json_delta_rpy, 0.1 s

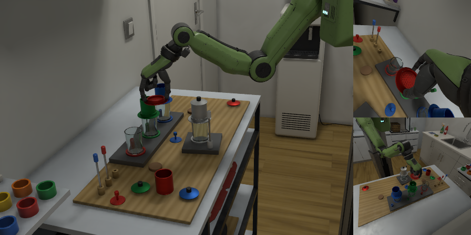R 633 -153 201, -1 0 -100, 100 1 -1, 38, tips 15 11 124, 15 84 126, 6 45 64, -10 42 58. Base. Camera 673 1111 709, -8 -90 -42, -99 11 -6

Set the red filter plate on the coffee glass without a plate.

{"arm": {"position": {"x": 15.8, "y": 9.4, "z": -6.0}, "rotation": {"roll": 0.1, "pitch": 0.0, "yaw": 1.6}, "grip": 0.24}}
